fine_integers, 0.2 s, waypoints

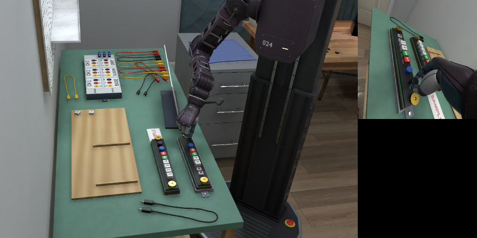R 322 -187 58, -1 0 -100, 100 0 -1, 7, tips 13 26 104, 13 52 105, 5 38 53, -9 36 47, -18 35 43. Base. Camera 1373 371 896, -73 -42 -54, -54 84 7
32224,-18703,5800,-22116,-22222,155,663,1340,2555,10435,1292,5150,10527,542,3806,5263,-853,3585,4720,-1818,3494,4266,0,0,0

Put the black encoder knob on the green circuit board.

32252,-18711,5395,-22121,-22217,146,0,1501,3979,10015,1480,3871,10018,537,3759,5325,-881,3524,4701,-1774,3447,4305,-2,-3,-1
